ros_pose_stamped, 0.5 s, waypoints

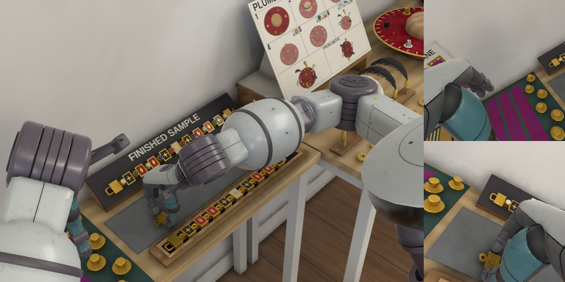R 731 51 805, 1 11 -99, 100 -7 0, 18, tips 22 31 154, 23 85 155, 8 54 92. L 641 321 1079, 0 0 -100, -100 0 0, 119, tips 22 14 152, 30 -130 154, 6 -130 154. Base. Camera 72 514 1689, 55 -53 -64, -73 -69 -5
right_pose: {position: {x: 0.7306, y: 0.0513, z: 0.8052}, orientation: {x: -0.730, y: -0.681, z: -0.043, w: 0.037}}
right_gripper: {position: 0.0177}
right_thumb: {thumb_x: 0.0216, thumb_y: 0.0311, thumb_z: 0.1535}
right_index: {index_x: 0.0226, index_y: 0.0846, index_z: 0.1553}
right_middle: {middle_x: 0.0081, middle_y: 0.0539, middle_z: 0.0921}
left_pose: {position: {x: 0.6414, y: 0.3213, z: 1.0789}, orientation: {x: 0.707, y: -0.707, z: 0.000, w: 0.000}}
left_gripper: {position: 0.1190}
left_thumb: {thumb_x: 0.0215, thumb_y: 0.0136, thumb_z: 0.1519}
left_index: {index_x: 0.0299, index_y: -0.1296, index_z: 0.1536}
left_middle: {middle_x: 0.0058, middle_y: -0.1301, middle_z: 0.1545}
base: {forward: 0.0000, left: 0.0000, turn_left: 0.000}

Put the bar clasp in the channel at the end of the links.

right_pose: {position: {x: 0.7301, y: 0.0517, z: 0.8016}, orientation: {x: -0.730, y: -0.681, z: -0.043, w: 0.037}}
right_gripper: {position: 0.0000}
right_thumb: {thumb_x: 0.0224, thumb_y: 0.0416, thumb_z: 0.1513}
right_index: {index_x: 0.0246, index_y: 0.0718, index_z: 0.1522}
right_middle: {middle_x: 0.0086, middle_y: 0.0539, middle_z: 0.0891}
left_pose: {position: {x: 0.6416, y: 0.3212, z: 1.0791}, orientation: {x: 0.707, y: -0.707, z: 0.000, w: 0.000}}
base: {forward: -0.0001, left: 0.0000, turn_left: 0.000}
